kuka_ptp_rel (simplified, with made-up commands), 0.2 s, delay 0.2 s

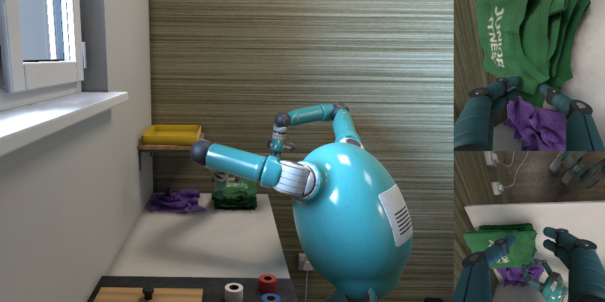R joints 139 87 -97 127 -71 75 117, 425 -198 193, 14 11 -98, -63 78 0, 45, tips 0 -31 146, 12 30 146, -12 30 147. L joints 120 46 -102 95 -110 26 -138, 610 -63 83, 44 -56 -71, -44 55 -71, 31, tips 0 25 146, 12 -24 147, -12 -24 147. Torso joints 402. Base. Camera -625 1473 702, 60 -77 -21, -79 -62 1

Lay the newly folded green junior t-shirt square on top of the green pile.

R: GRIP(44.6)
L: PTP_REL {A1 0.18, A2 -0.52, A3 -0.03, A4 -0.79, A5 0.90, A6 -0.07, A7 -0.70}
L: GRIP(31.1)
